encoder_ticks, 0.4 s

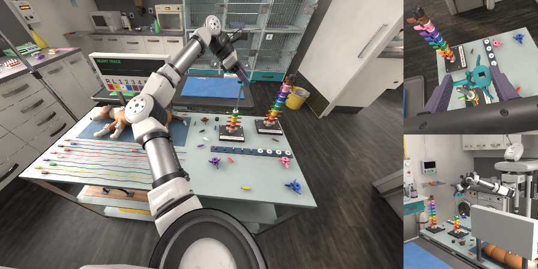R joints -38 100 68 69 51 88 51, 822 -119 362, -4 -71 -70, -100 4 1, 60. Torso joints 635. Base. Camera 250 8 607, 69 7 -72, 10 -100 0
1616,3184,2817,2836,2623,3046,2627,60,635,0,0,2048

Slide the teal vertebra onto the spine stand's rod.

1626,3186,2820,2822,2628,3045,2630,50,635,0,0,2048
